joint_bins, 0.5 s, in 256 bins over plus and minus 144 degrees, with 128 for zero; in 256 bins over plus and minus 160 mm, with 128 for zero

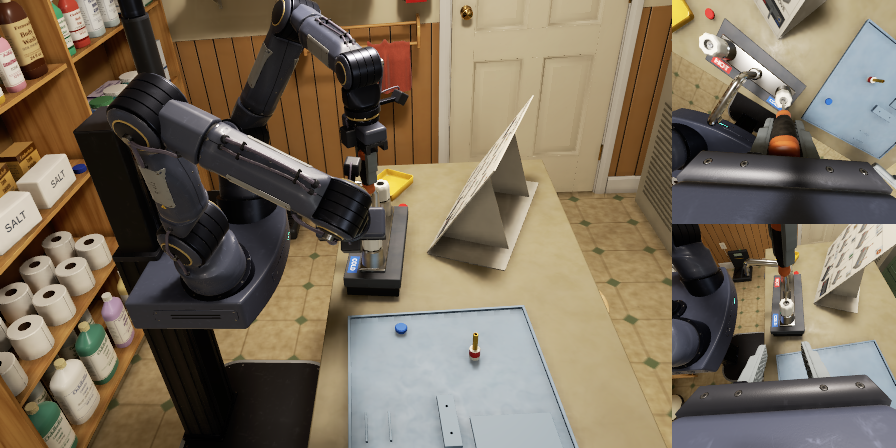R joints 22 10 1 98 23 83 63, 391 -250 284, -1 71 -71, 100 1 0, 48. L joints -26 37 29 80 -29 84 -91, 401 -59 298, 0 0 -100, 48 -88 0, 29. Torso joints 575. Base. Camera 488 -1055 867, -13 81 -57, 99 10 -10

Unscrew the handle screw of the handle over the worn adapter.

128 128 128 128 128 128 128 112 133 130 137 129 123 130 87 0 128 128 128 128
